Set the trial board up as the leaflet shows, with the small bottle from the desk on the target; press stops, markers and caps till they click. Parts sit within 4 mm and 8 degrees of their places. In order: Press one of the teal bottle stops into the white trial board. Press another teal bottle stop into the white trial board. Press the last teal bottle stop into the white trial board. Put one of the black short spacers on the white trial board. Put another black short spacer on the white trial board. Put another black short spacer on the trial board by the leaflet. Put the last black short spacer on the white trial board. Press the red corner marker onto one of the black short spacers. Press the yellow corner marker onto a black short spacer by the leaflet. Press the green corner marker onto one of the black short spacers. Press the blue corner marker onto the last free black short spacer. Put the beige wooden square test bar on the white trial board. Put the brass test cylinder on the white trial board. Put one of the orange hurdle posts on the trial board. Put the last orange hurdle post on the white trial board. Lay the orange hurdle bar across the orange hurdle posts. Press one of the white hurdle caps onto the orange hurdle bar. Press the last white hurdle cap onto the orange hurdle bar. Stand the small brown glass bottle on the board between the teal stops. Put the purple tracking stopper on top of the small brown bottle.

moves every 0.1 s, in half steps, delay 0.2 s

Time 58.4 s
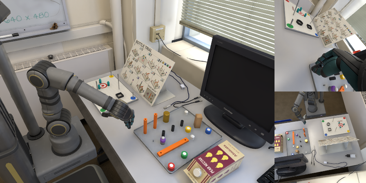C536 R486675422501600500535500594009t514528605i520550605m505548606e408597410

R439498582501458502500
R443498585500458502500
R444496588500458500500
R442496587502456500500
R443496585502456500500
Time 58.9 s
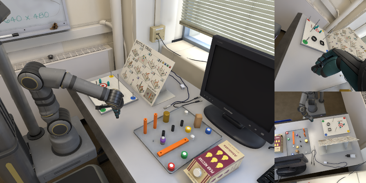C536 R470674440500600500501500600009t514528605i520550605m505548606e401597408

R442498581501458502500
R440498578500458502500t499508498
R437498574502460500500
R441500568502462500500
R453512551502470500500
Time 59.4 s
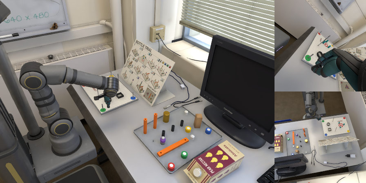C536 R456674460500600499466501594009t514528605i520550605m505548606e402597409

R471522534500480500500t499507498
R486518515t499506498i500497499
Rm500496498
R500502500501500502500
Rt499506498
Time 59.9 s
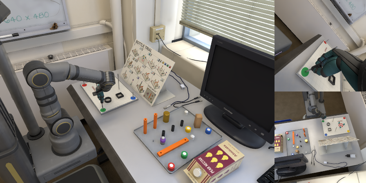C536 R447676471501600499447501585009t513528605i520550605m505548606e404597411

hold
hold
hold
R502504499
R502510499
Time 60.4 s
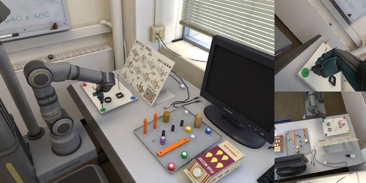C536 R446677471500600500447500585009t513528604i520550605m505548606e405597411

R502514500
R502514500
hold
hold
hold
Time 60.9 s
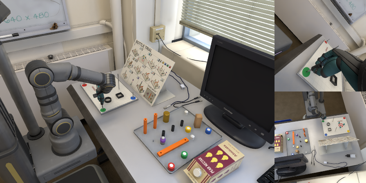C536 R447679471500600500447500585009t513528604i520550605m505548606e406597412

hold
hold
R502500500
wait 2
R500512498
R500524498
R500536498
R502542500
R502542500
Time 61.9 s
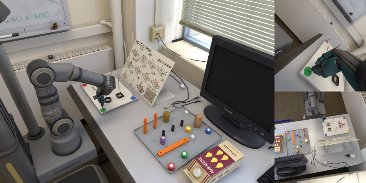C536 R447682471499600500447500585009t513528604i520550605m505548606e407597412

R502536500
R500522500500500498500
Rt500505499m500498499
R500500498t500502500i500499500m500499500
R502496499t500499500i500501500m500501500
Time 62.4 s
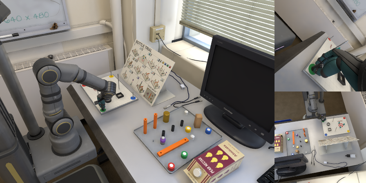C536 R447690471500600500447500585009t513528604i520550605m505548606e411597416

Rt500499500i500502500m500501500
R502496500t500498500i500502500m500502500
Rt500498500i500503500m500502500
Rt500495500i500506500m500507500
Rt500496500i500505500
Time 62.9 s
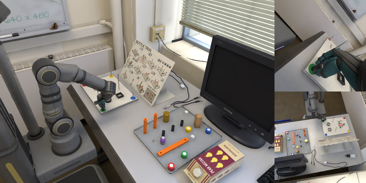C536 R447690471500600500447500585013t512526605i520552605m505550606e411597415

hold
hold
R502476499
R502450499t500499500i500501500m500502499
R512426493t500497500i500503500m500503499
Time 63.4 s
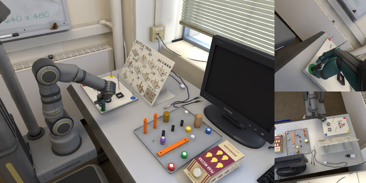C536 R447690471500600500447500585023t512522605i520557605m505557606e411597415

R525420483
R537434476500510502500
R544458471500520502500
R546474470500526502500
R549478466500528500500
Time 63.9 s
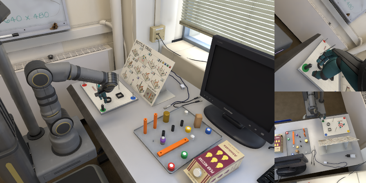C536 R451674468500600500450500587028t512519605i520560605m505560605e405597411

R564480456500532500500
R581482443500538500500
R592482433498542500500
R595482430498544500500
R595482428500544500500
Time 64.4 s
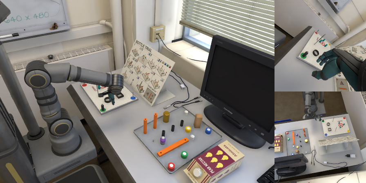C536 R466669458499600501475499597029t512519605i520560605m505560605e405597410

R595482428500544500500
R595482428500542500500
R595482430499542498500
R598484435499542498500
R599490439499544498500
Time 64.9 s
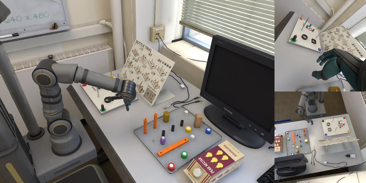C536 R488665441499600501510499600029t512519605i520560605m505560605e413597413

R603506446500544500500
R606524453500544500500
R605546463500540500500
R603560471499538498500
R596572477499536498500
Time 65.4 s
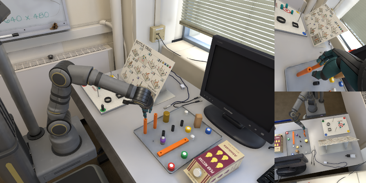C536 R512666427499600500543500590029t512519605i520560605m505560605e427600416

R582574482499534498500
R556570489500522498500
R530558495
R510536500
R501516502
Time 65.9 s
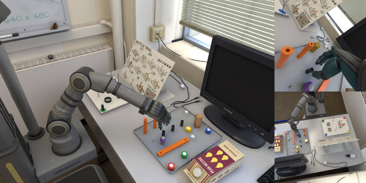C536 R530682422499600500564500577029t512519605i520560605m505560605e444608418

hold
hold
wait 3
R498514500
R496528499
R496538499
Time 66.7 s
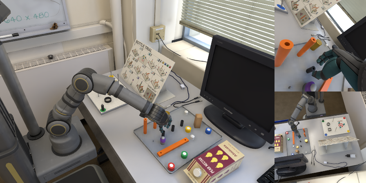C536 R531685423500600500564500577029t512519605i520560605m505560605e446609418

R498536500t500505500i500497500m500498500
R500526502t500507500i500495500m500496500
R501514502i500495500m500496500
R500506500t500506500i500495500m500496500
Rt500505500i500495500m500496500
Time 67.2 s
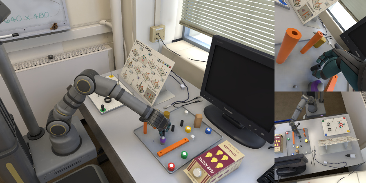C536 R530692422500600500564500577024t512522605i520558605m505558605e448611418

Rt500505500i500495500m500496500
Rt500506500i500494500m500496500
Rt500504500i500494500m500495500
Rt500502499i499498499m501500500
Rt501507498i499498499m500499499
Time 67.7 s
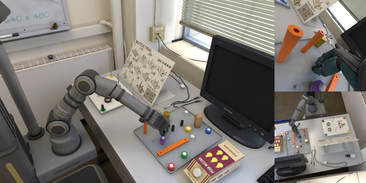C536 R530693422500600500564500577011t512529605i521551606m505552605e448611418

R502496500t502512496i499497498m500498498
R502476500t502511496
R500450502i499494498m500496498
R495424505t501508497
R489408510m500495499
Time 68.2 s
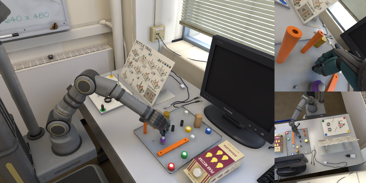C536 R531692422500600500564500577008t513531605i521550606m505552605e448611418

R478400522500498500500
R465400535500496500500
R449406550500492500500
R436416561500492502500
R428432571500490502500
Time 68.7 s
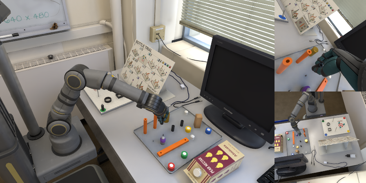C536 R527671426500600500563500577008t513530604i521550605m505552605e438604418

R422450578500490502500
R419478584500488500500
R416504585500488500500
R416524587500488502500
R417528589501490502500
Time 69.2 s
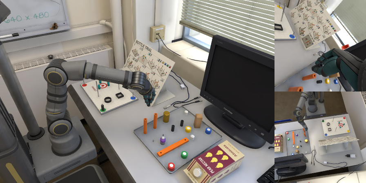C536 R510657443500600500557500582008t513530604i521550605m505551605e420598416

R417522591501490502500
R416514593502488500500
R414506593500488500500
R415502591500488500500
R417500591500488500500
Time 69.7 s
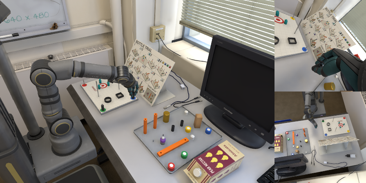C536 R490662464500600500550500587008t513530604i521550605m505551605e409597412

R417500591500488502500
R414500593501488502500
R413500590501490502500
R413498590502488500500
R413498588500488500500
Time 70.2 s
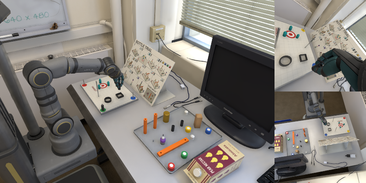C536 R470662486500600499541500591008t513530604i521550605m505551605e404597411

R411498588500488500500
R408502585502488500500
R406508583502490500500
R405514580502490500500
R404520576502488500500
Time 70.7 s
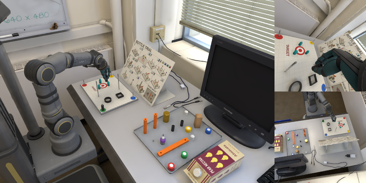C536 R448662507500600499533501595008t513530604i521550605m505551605e406597415

R402524574502488500500
R400528569500488502500
R398530564501490502500
R400532559502490500500
R405534554502490500500
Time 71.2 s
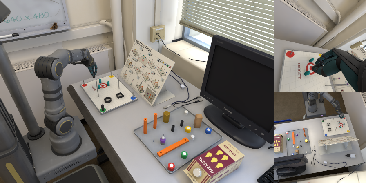C536 R425667525500600499524501597008t513530604i521550605m505551605e411598425

R429536541
R455536524502496500500t501508498i499495499m500495498
R481524510
hold
hold
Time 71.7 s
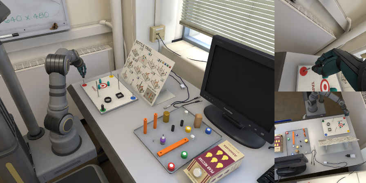C536 R406675537500600500518500598008t513530604i521550605m505551605e414602437

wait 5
R502498499
hold
R503498497
hold
R502498499
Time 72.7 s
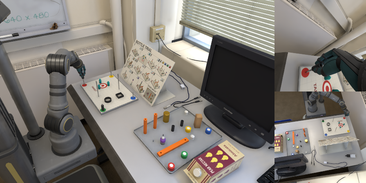C536 R405677537500600500517500598008t512530605i521549606m506551605e414602438

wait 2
R502504499
R502510499
R502514499
R500514498
hold
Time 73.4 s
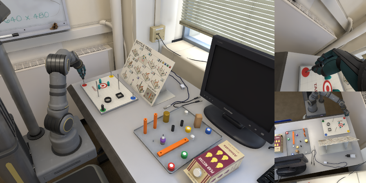C536 R405678537500600500517500598008t512530605i521549606m506551605e414602438

hold
R502500499
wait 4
R500508498
R500520498
R500536498
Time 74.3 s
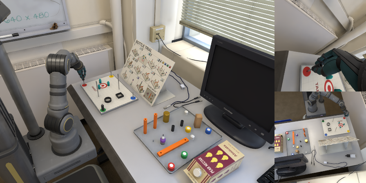C536 R405680537500600500517500598008t512530605i521549606m506551605e414602439

R500542498
R500542498
R500534498
R500522498
R502510499t502507498i499497499m499497498
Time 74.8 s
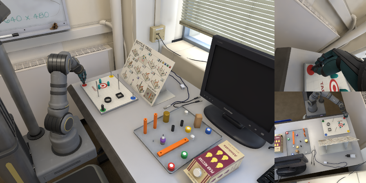C536 R405687537500600500517500598008t512530605i521549606m506551605e414603442

R502500500t501502500i500499500m500499500
R502496500t500499500i500501500m500501500
R500494498t499499500i500501500m501502500
Rt500498500i500502500m500502500
Rt500498500i500503500m500503500
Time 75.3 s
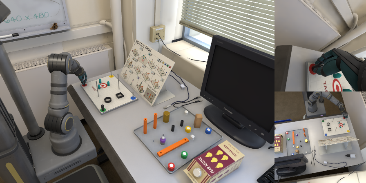C536 R405690537500600500517500598010t513528605i521550606m505551605e414604443

Rt500494499i500507499m500506500
Rt500494499m500506500
Rm500503500
R502494500t500498500i499502500m500499500
R502474499i499500500m500499500
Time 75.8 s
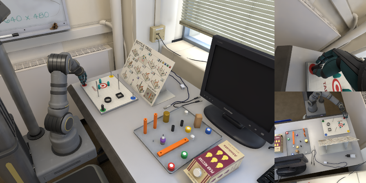C536 R405690537500600500517500598021t512524605i521556605m506557605e413604443

R507450497t500497500i499502500m500502500
R522428495
R539418491500504500500m500502500
R568428481500512500500
R595444473500518502500
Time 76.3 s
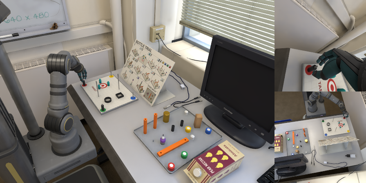C536 R406682536500600501517499598027t512520604i520559605m506559605e414602439

R612460463498522501500
R615470455498524500500
R611474446500524500500
R609476437500524500500
R607476431500522500500
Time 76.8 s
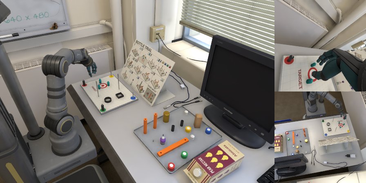C536 R427669530500600500531500595029t512519604i520559605m506560605e414599429

R603480428498522500500
R602486423498522500500
R600492423500524500500
R601496421500524500500
R601500421500524500500
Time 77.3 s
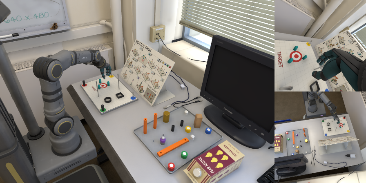C536 R452664514500600500548500588029t512519604i520559605m506560605e410597420

R602504423498524500500
R602508423498522500500
R602512425498522500500
R602514425500524498500
R604514426500524498500
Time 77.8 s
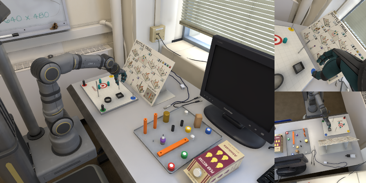C536 R475665496499600500564500577029t512519604i520559605m506560605e410597418

R606514426500524500500
R605514428498522500500
R605514430498524500500
R605514430500524498500
R607514431500524498500
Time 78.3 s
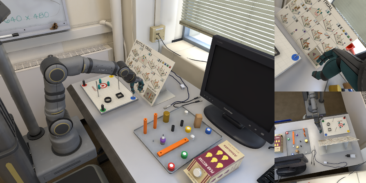C536 R499668478499600500577500564029t512519604i520559605m506560605e418598420

R606514433500522500500
R606516433500522500500
R606518433500524498500
R606520433500524498500
R604524434500522498500
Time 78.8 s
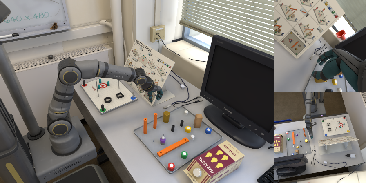C536 R524672462499600500587501548029t512519604i520559605m506560605e432602422

R603528436500522500500
R601532438499524498500
R593536444499524498500
R567540458500516498500
R538542476
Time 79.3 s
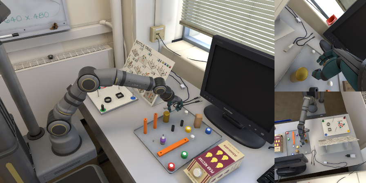C536 R549678446499600500595501531029t512519604i520559605m506560605e450613424

R514528491
R505512497
hold
hold
hold
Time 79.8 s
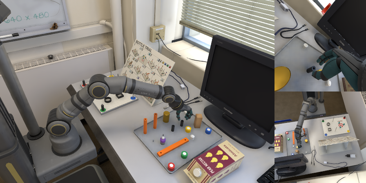C536 R558685440500600500597500524029t512519604i520559605m506560605e457621423

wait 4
R498500501
hold
hold
hold
R500514500
R498528501
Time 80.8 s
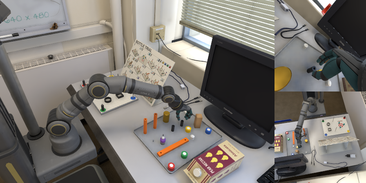C536 R558685441500600500597500525029t512519604i520559605m506560605e457620423

R498538501
R500534500t500503500i500498500m500497500
R500526500t500505500i500496500m500495500
R500514500
R500506500t500504500i500496500m500495500
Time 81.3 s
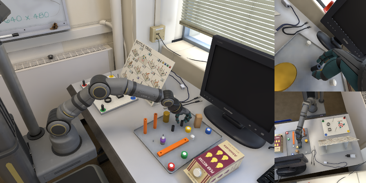C536 R557692441500600500597500525027t512520604i520559605m506558605e458622423

Rt500504500i500496500m500495500
Ri500496500m500495500
Rt500504500i500496500m500495500
Rt500504500i500496500m500495500
Rt500499500i500496500m500500499
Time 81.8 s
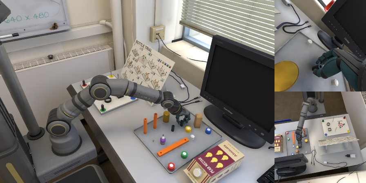C536 R557693441500600500597500525014t512526604i520552605m506551605e459622423

Rt500499500i500496500m500500499
R500496500i500496500
R500476500i500495500
R498452501t500504499i500499499m500499499
R486428509500498500500t501508498i499499499m499497499
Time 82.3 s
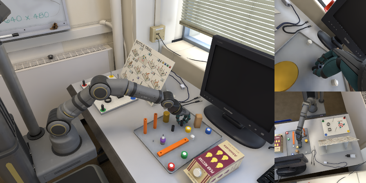C536 R558693441500600500597500525012t512525605i520547606m506551605e459622423

R468418521500496500500t501506498i499500499m500498499
R444422538500490500500t501505499
R426432552500484500500i500497499m500497499
R413446564500482500500t500505499
R409458571500480502500t500506499i499496499
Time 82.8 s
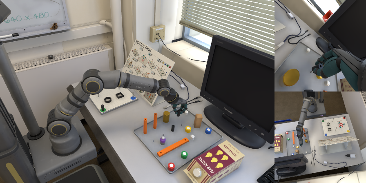C536 R550676446500600500596500529010t513527604i520548605m506550605e452615424

R408472577500480502500t500507498i499496499m500497499
R411484580500480502500t501508498m500496499
R412492584500480502500t501506498m500497499
R414496587500480502500t501507498m499496498
R417496591500480500500t500506499m499497499
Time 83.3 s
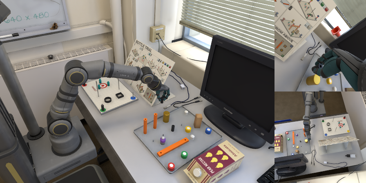C536 R529669463500600500590499543009t512527604i520547605m506550605e436604425

R421494592500480500500t500505499i499497499m500497499
R422492595500480502500
R424490595500478502500
R426488596500478502500
R426488598502480500500t501506498
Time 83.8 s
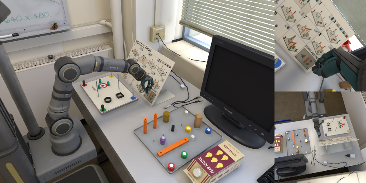C536 R510667485500600500582500557009t512527605i520547605m505550605e427601426

R428488598502480500500
R428488598502480500500
R429486598500480500500t500505499
R429486598500480500500
R429488598500480500500
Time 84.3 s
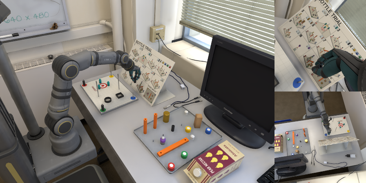C536 R493665508500600500571500570009t512527604i520547605m506550605e425601430

R428492598500480500500
R428500598502480500500
R428508596502480500500
R428516594502480500500
R428522594500480500500
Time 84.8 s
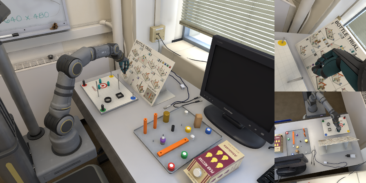C536 R476663532500600500559500581009t512527605i520547605m506550605e425605440

R428528594500480500500
R429532592502480500500t501506498
R428534588502480500500t501507498
R434534579502482500500t501508498m499496498
R451536558502486500500
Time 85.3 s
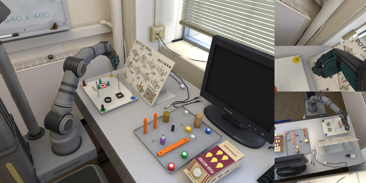C536 R458669554500600499545500589009t512527604i520547605m506550605e426614454

R471534536502492500500
R488522516t501506499m500497499
R495510505t500504499
hold
hold
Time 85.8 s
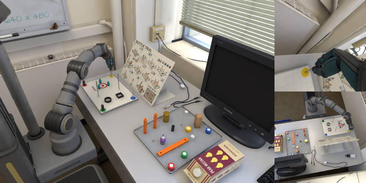C536 R450676565500600500537500593009t512527605i520547605m505549605e425623463

R502498499t501505498i500498499
hold
hold
hold
hold
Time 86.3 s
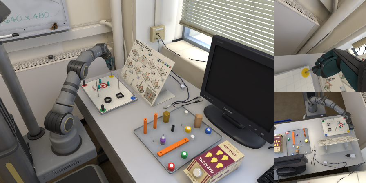C536 R449677565500600500537500593009t513527604i520547605m505549605e425623463

hold
hold
R503498497
hold
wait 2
R500504498
